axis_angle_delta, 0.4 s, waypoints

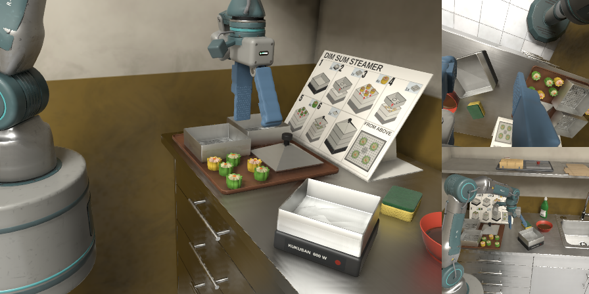R 440 -297 223, 0 0 -100, 0 100 0, 90. Camera 84 -932 446, 41 83 -37, 90 -43 2

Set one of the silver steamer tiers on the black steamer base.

position: 0.0 0.1 -6.5; rotation: -0.76 -0.65 -0.02 0.1
